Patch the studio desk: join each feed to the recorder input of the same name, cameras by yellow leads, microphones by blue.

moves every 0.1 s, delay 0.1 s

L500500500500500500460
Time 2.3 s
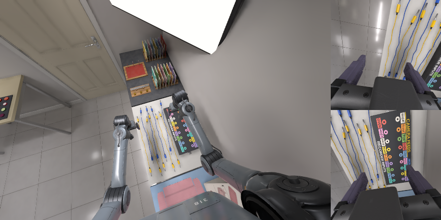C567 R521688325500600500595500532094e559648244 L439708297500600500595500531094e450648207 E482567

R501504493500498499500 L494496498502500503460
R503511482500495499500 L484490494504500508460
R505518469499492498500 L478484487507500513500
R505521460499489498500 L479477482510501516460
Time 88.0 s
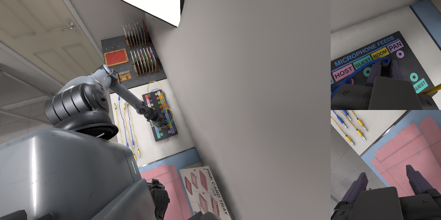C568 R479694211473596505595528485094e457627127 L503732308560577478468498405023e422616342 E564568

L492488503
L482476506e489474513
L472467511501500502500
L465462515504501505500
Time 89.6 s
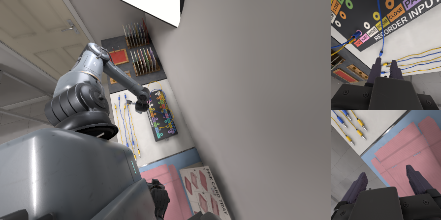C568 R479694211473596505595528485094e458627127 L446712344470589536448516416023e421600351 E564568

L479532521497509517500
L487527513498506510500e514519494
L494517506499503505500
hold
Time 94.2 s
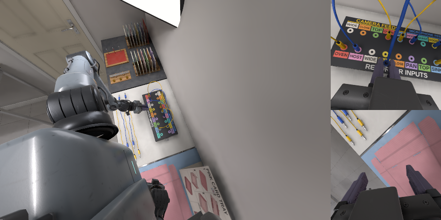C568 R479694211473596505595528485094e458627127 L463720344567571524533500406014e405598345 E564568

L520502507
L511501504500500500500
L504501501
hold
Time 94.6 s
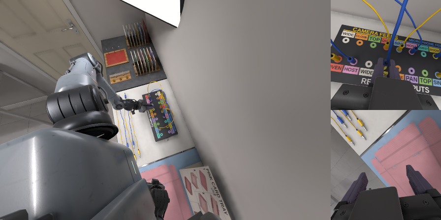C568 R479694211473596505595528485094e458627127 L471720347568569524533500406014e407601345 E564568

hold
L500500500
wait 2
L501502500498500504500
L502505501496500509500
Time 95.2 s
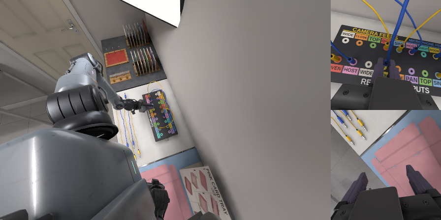C568 R479694211473596505595528485094e457627127 L471721347568569524533500406014e407601345 E564568

L501507502497500509500
L500508500
L500509499
L500508500
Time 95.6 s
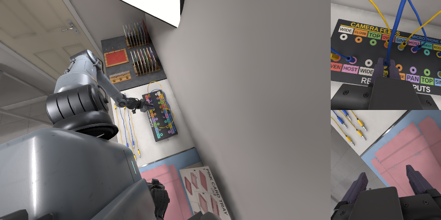C568 R479694211473596505595528485094e457627127 L471723347560577521533500406014e408599347 E564568

L500505501500500501500
L500502500
hold
hold
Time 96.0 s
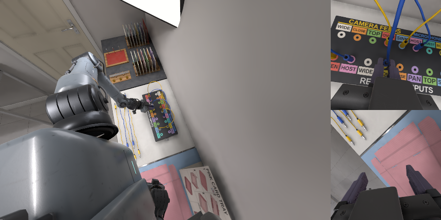C568 R479694211473596505595528485094e457627127 L472726347560577521533500406014e409601346 E564568

L500502500
L500505500500500499500
L500509500
L500511500
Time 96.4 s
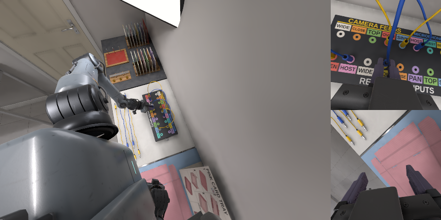C568 R479694211473596505595528485094e457627127 L471727347561577521533500406014e409602345 E564568

L500511500
L500510500
L500512500
L500513500
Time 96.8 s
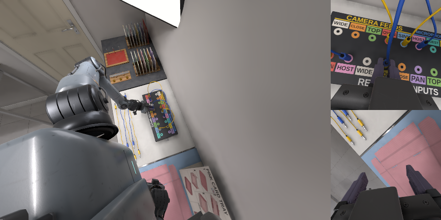C568 R479694211473596505595528485094e458627127 L472731347561576521533499406014e409605344 E564568

L500511500
L500512500
hold
hold
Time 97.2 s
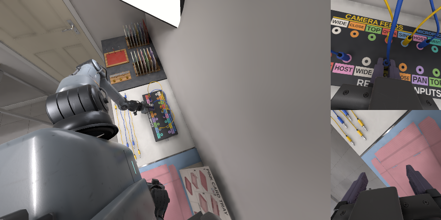C568 R480698212473596505595528484094e458630128 L473736348563575521532499405015e411611343 E564568

hold
L499505500499500501500
L500500500500500500510
L500499500500500500509
hold
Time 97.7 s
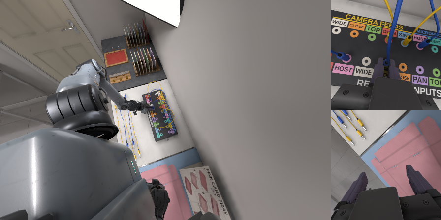C568 R479694211473596505595528485094e457627127 L472732347563575521533499405014e409608342 E564568

hold
hold
hold
hold
hold
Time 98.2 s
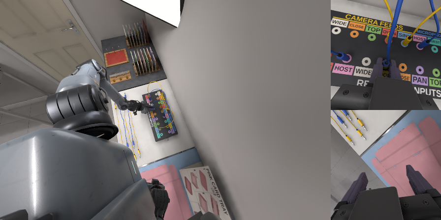C568 R479694211473596505595528485094e457627127 L472732347563575521533499405024e409608342 E564568

L498498499
L491488497
L483477495
L475471494499503503500
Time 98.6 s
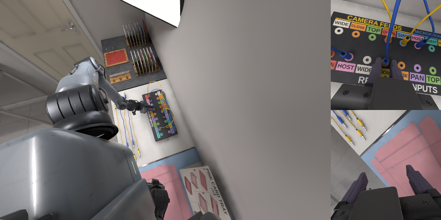C568 R479694211473596505595528485094e457627127 L469728346563575521533499406023e408605343 E564568

L471472493498508508500
L470481495497514514500
L471490497496518519500
L471496499497520522500
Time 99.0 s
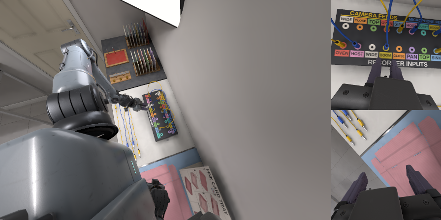C568 R479694211472596505595528485094e457627127 L457718343552585509518500402023e407588350 E564568

L471500501499521522500
L471502503501521522500
L472503503502521523500
L473505504504521523500
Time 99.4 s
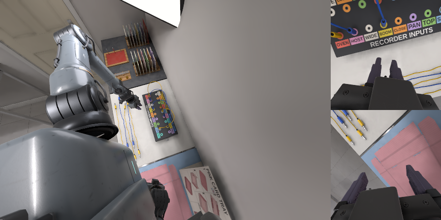C568 R479694211473596505595528485094e457627127 L444718344522597497487500401023e408577353 E564568

L474506505506521522500
L474507505508521521500
L475508506510521521500
L476509506512521520500
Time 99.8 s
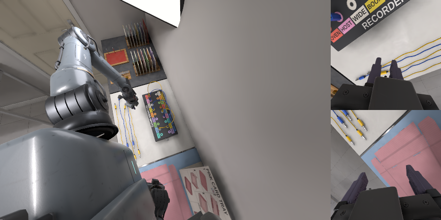C568 R479694211473596505595528485094e457627127 L432720346490599505457500410023e410580353 E564568

L477510506513521519500
L477511507514521518500
L479512507516520517500
L480513507517520515500e508534490
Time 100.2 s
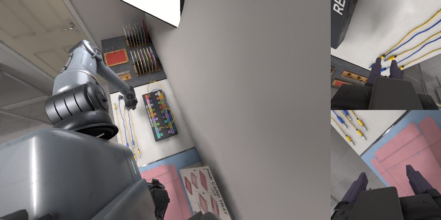C568 R479694211473596505595528485094e458627127 L422724349469590531431500428023e412591351 E564568

L482514506518521514500
L485514507518519512500
L487515505516516509500
L492514506513513506500
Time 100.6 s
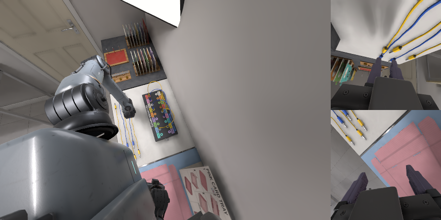C568 R479694211473596505595528485094e457627127 L414730351465571561413500451023e415606346 E564568

L496512506509509504500
L498507503505505502500
hold
L500500500
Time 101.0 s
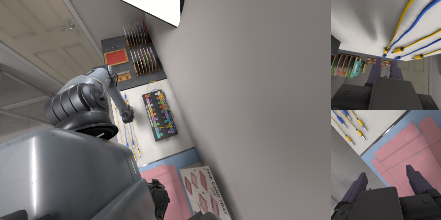C568 R479694211473596505595528485094e457627127 L412734353470562573408500462023e421615343 E564568

hold
L500501501500500500496
L497504509500502500500
L494508517500504500500
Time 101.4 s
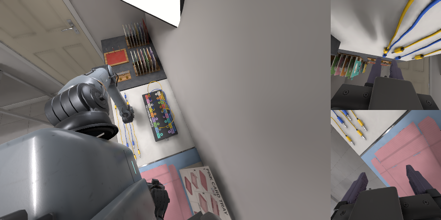C568 R479694211473596505595528485094e457627127 L412735354470562573407500462023e421615343 E564568

L492512522500504500500
L491515522500503500500
L493516517
L495515512
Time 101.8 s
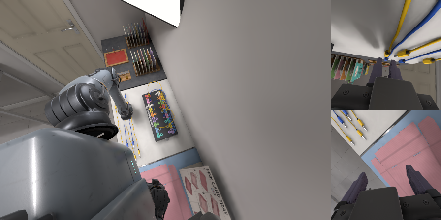C568 R479694211473596505595528485094e457627127 L408740363474561575406500467019e424617342 E564568

L497512508
L498508504
hold
L500501500
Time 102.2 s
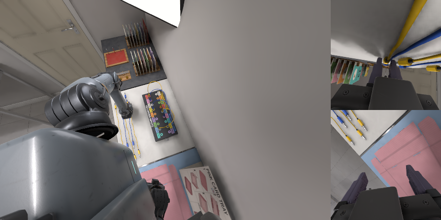C568 R479694211473596505595528485094e457627127 L407745366474561575406500467019e425621339 E564568

hold
L500501500500500499480
hold
hold
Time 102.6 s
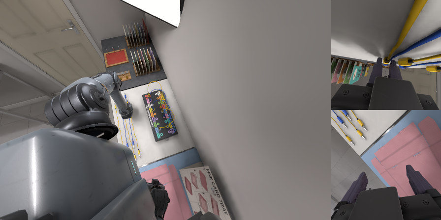C568 R479694211473596505595528485094e457627127 L407745366474561575406501467019e425621339 E564568

hold
hold
L501501501499500500500
hold
hold
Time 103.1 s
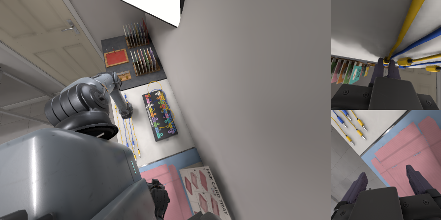C568 R479694211473596505595528485094e457627127 L407745366474562574406500467014e425621339 E564568

hold
L502487499499499499500
L502472498497496497500
L502468498494489493500
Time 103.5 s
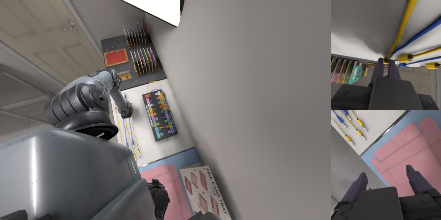C568 R479694211473596505595528485094e457627127 L407741365474563573406501466014e424619341 E564568

L505472494491483488500
L510476490489481484500
L512480489489480483500
L514484488489479482500
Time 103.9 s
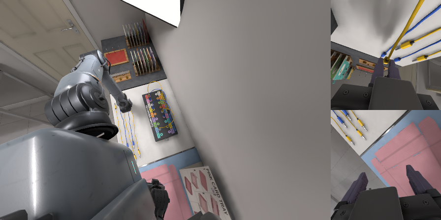C568 R479694211473596505595528485094e457627127 L410729362471577556419512443014e416601349 E564568

L517487486490479481500
L518489485491480481500
L520491484492480481500
L522492485493479480500
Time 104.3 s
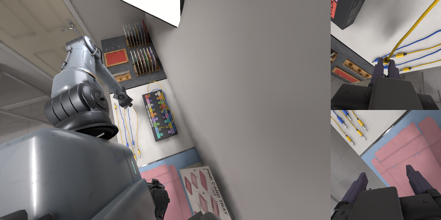C568 R479694211473596505595528485094e457627127 L418723356481591537446522419014e412587353 E564568

L523494485493479480500
L524495485493480480500
L525496486494480480500
L526497487495480480500
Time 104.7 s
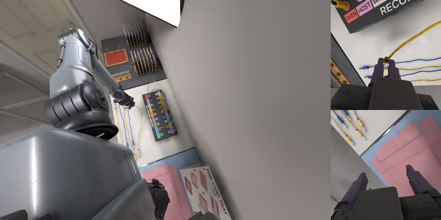C568 R479694211473596505595528485094e457627127 L430720349503597523487524404014e409580353 E564568

L527498488495480480500
L528499489496480479500
L529499491497480479500
L530500493497479479500
